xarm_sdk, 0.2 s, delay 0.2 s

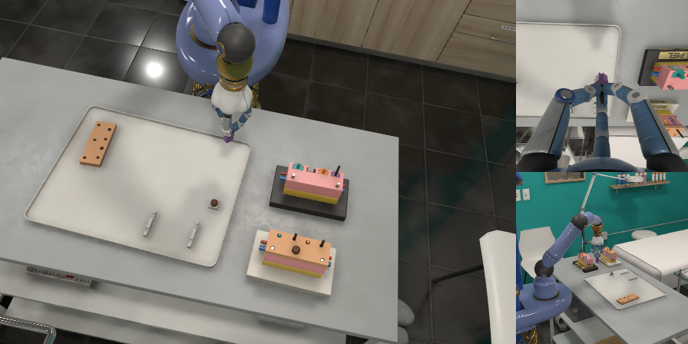R 502 147 980, 1 -1 -100, 50 86 0, 2, tips 0 -9 146, 8 5 146, -7 4 146. Base. Camera 1162 271 1805, -56 -3 -83, -20 98 9
arm.set_servo_cartesian([501.9, 146.9, 980.1, -179.8, 0.4, 149.9])
arm.set_gripper_position(9)
arm.move_thumb(0.0, -9.1, 146.1)
arm.move_index(8.0, 4.6, 146.4)
arm.move_middle(-7.0, 3.8, 146.1)
base.move(0.0, 0.0, 0.0)

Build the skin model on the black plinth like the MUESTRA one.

arm.set_servo_cartesian([505.4, 247.6, 979.8, -180.6, 0.6, 113.6])
arm.set_gripper_position(0)
arm.move_thumb(0.0, -3.9, 143.3)
arm.move_index(1.0, -0.2, 142.5)
arm.move_middle(-0.7, 0.5, 142.4)
